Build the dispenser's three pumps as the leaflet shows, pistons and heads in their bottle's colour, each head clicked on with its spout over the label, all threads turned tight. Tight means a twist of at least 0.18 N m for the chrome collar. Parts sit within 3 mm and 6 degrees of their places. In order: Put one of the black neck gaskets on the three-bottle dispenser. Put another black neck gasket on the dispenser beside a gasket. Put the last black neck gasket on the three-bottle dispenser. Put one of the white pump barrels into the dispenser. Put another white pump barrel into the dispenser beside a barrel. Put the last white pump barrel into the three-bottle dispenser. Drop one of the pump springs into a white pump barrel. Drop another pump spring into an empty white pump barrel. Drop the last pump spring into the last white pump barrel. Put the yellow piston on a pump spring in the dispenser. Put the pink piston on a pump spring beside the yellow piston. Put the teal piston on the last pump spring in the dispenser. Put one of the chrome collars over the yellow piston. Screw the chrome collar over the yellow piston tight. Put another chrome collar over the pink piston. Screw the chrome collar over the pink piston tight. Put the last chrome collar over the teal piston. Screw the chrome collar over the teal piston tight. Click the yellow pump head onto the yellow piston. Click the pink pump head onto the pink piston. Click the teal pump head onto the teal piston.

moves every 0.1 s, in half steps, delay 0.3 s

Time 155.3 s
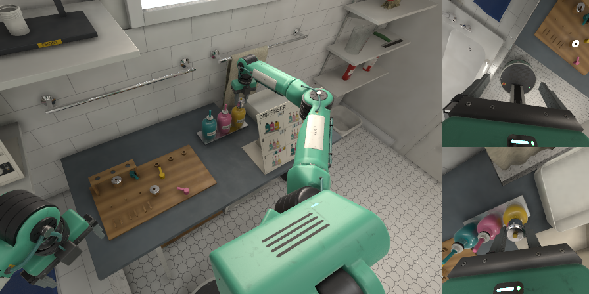C551 R539698479499600500594500533039e593631403 L432647281500600499554501584110e400607195

R501504498502534501500
R501504498502536501500e491494504
R502502496500536500500
R499502497500534500500
R502504496500534500500
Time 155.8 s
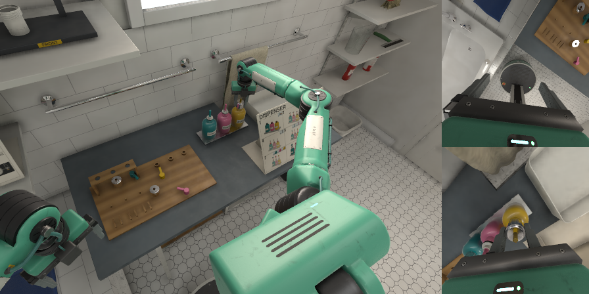C551 R539700479499600500600501505039e593631403 L432647281500600499554501584110e400607195

R502504496500534500500
R502504496500532500500
R502502496500520500500
hold
hold
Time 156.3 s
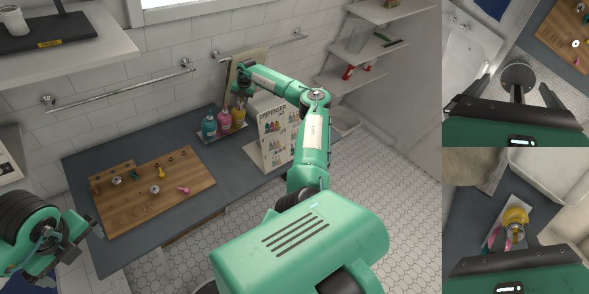C551 R539702479499600500596501473039e592631403 L432647281500600499554501584110e400607195

R502502496500542500500
R502502496500586500500
R502502496500604500500
R502502496500604500500
R502502496500604500500
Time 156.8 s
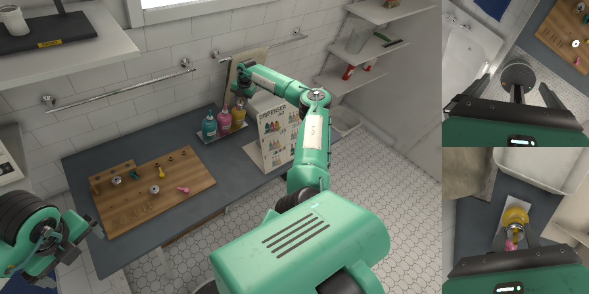C551 R539702479499600500586501449039e592631403 L432647281500600499554501584110e400607195

R502502496500606500500
R502502496500606500500
R502502496500606500500
R503502495500604500500
R503502495500604500500
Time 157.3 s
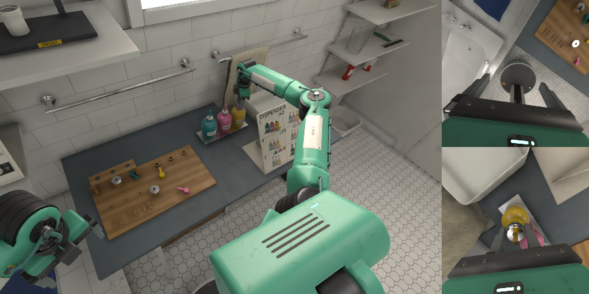C551 R539702479499600500516501401039e592632403 L432647281500600499554501584110e400607195

R503502495500606500500e491494504
R501502494500606500500
R501502494500606500500
R501502494498604499500
R501502494497604501500
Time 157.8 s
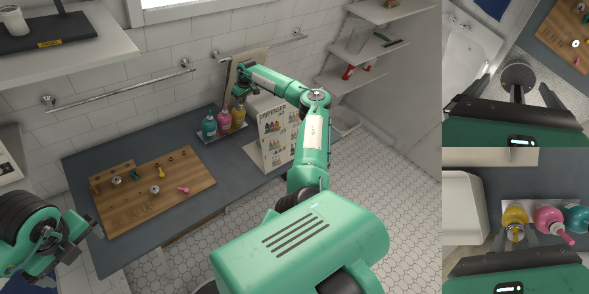C551 R539702480499600501421500439039e592631403 L432647281500600499554501584110e400607195

R501502494499604502500
R501502494500606500500e491494504
R501502494499606502500
R501502494499604502500e495508504
R501502494499604502500
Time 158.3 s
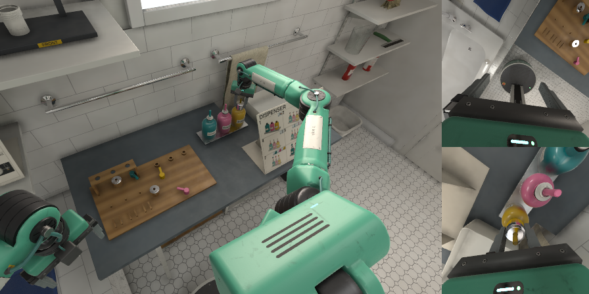C551 R539702480499600501405499531039e592632403 L432647281500600499554501584110e400607195

R498502495499606502500
R498502495499606502500
R498502495499604502500
R500502496500606500500
R500502496500606500500e492494502
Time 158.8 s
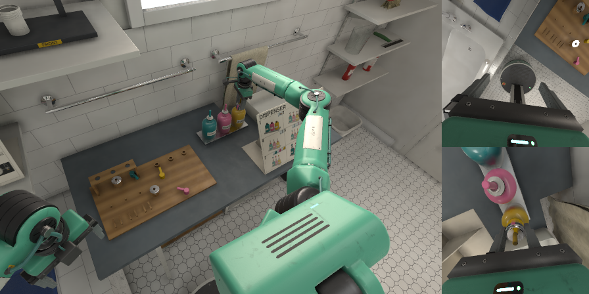C551 R539702480499600501463499593039e592632403 L432647281500600499554501584110e400607195

R500502496499598502500
R500502496499562502500
hold
hold
hold
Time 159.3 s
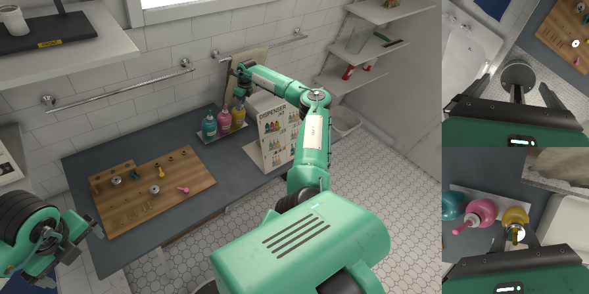C551 R539702479499600501559500581039e592631403 L432647281500600499554501584110e400607195

R501498498500500500500
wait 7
R501498498500500500510
R501498498500500500508
hold
hold
R500494496500490500500
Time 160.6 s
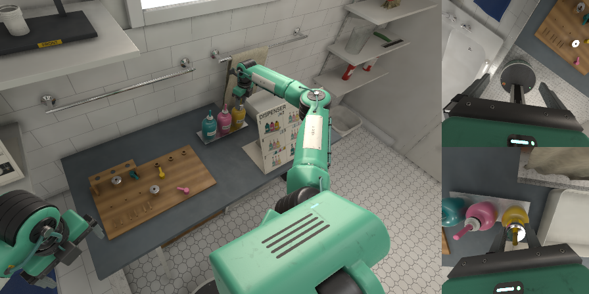C551 R539702480500600501563500578049e592631403 L432647281500600499554501584110e400607195

R500498496500450500500
R500500496500410500500
R502500496500392500500
R502498496500388500500
R501498498500388500500
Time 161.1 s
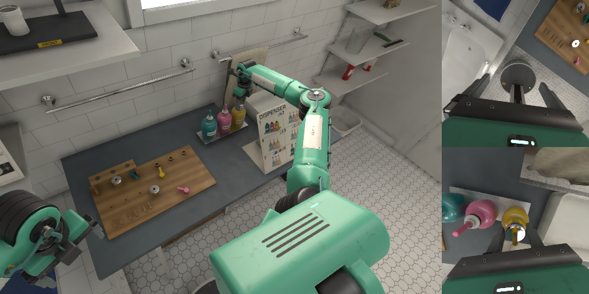C551 R539702479500600500550500587047e592632403 L432647281500600499554501584110e400607195

R499496497500388500500e493498501
R500498496500388500500
R499496497500390500500
R501496498500390500500
R502498496502390501500e497498501
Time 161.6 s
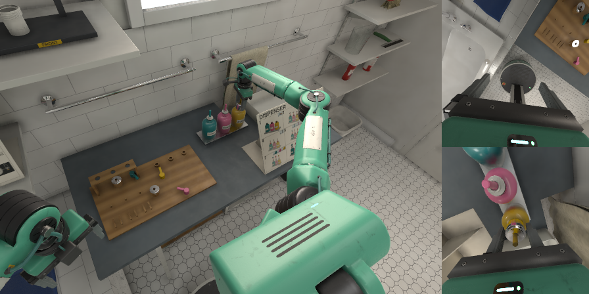C551 R539703479499600500462500592047e592632403 L432647281500600499554501584110e400607195

R502498496501388503500
R499496497500388500500
R499496497500388500500
R499496497500390500500
R502496496500390500500
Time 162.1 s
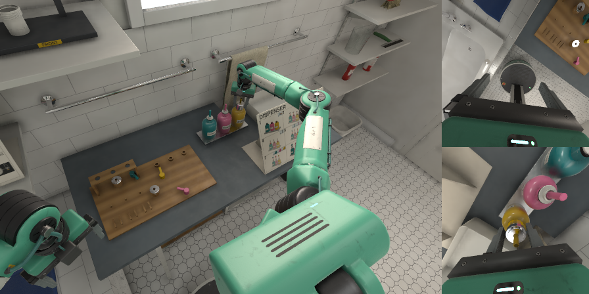C551 R539703479499600500400499505047e593633403 L432647281500600499554501584110e400607195

R502498496500390500500e493496501
R502498496502388501500
R499496497502388501500
R501496498500390500500
R501496498500390500500
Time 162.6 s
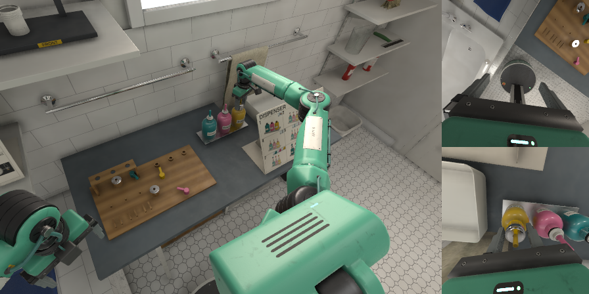C551 R539703479500600500436500423047e592633403 L432647281500600499554501584110e400607195

R500496496500388500500
R500496496500388500500e492498502
R501498498500390500500
R501496498500390500500
R502498496500390500500
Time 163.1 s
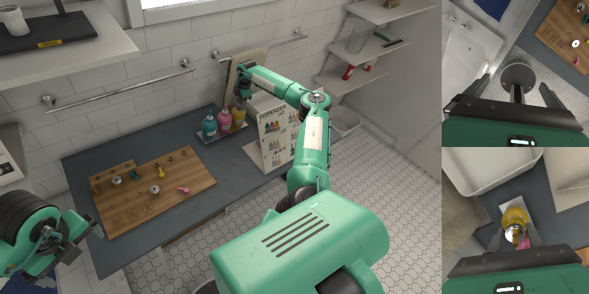C551 R539703479499600500543501410047e593634403 L432647281500600499554501584110e400607195

R502496496500390500500
R501496498500390500500e490494501
R499496497500398500500
R499496497502438501500
hold
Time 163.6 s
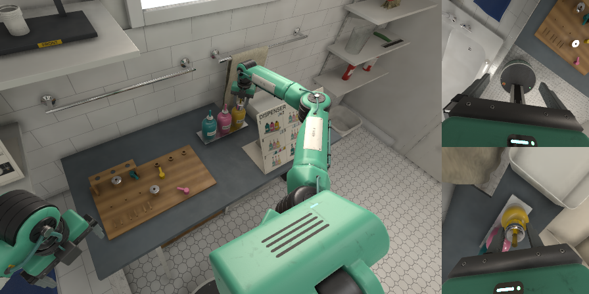C551 R539703479499600500599501489047e593634403 L432647281500600499554501584110e400607195

R502498496500498500500
R500496496500500500487
hold
R501496498
hold
